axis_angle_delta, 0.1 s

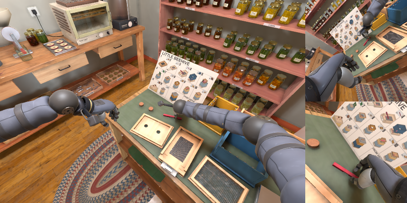R 653 -218 843, 0 0 -100, 92 -39 0, 10, tips 15 29 125, 16 64 125, 7 44 74, -10 40 66, -22 39 59. L 500 128 1043, 0 0 -100, -71 71 0, 24, tips 15 -27 124, 21 -66 125, 4 -66 125, -12 -67 122, -28 -68 109. Base. Camera 130 -9 1530, 69 -8 -72, -12 -99 0

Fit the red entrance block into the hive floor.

right position: 0.0 0.1 -1.2; rotation: 0.73 -0.07 -0.68 0.7; gripper: 1.0; thumb: 0.0 0.0 0.0; index: 0.0 0.0 0.0; middle: 0.0 0.0 0.0; little: 0.0 0.0 0.0
left position: 0.0 0.0 0.0; gripper: 2.3; thumb: 0.0 0.0 0.0; ring: 0.0 0.0 0.0; little: 0.0 0.0 0.0
base: 0.0 0.0 0.0
